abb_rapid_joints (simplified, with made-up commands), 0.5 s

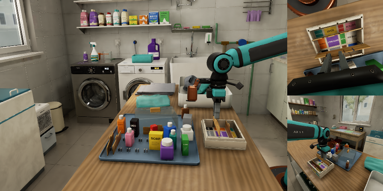R joints -21 -10 114 3 75 14, 511 186 919, -1 5 -100, -12 99 5, 23. Base. Camera 541 1150 1293, 28 -91 -29, -96 -29 -3
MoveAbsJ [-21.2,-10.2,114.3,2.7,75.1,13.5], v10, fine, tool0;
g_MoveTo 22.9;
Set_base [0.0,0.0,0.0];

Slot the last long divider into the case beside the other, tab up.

MoveAbsJ [-22.3,-9.8,114.8,0.5,74.8,15.2], v20, fine, tool0;
g_MoveTo 13.0;
Set_base [0.2,0.2,0.0];
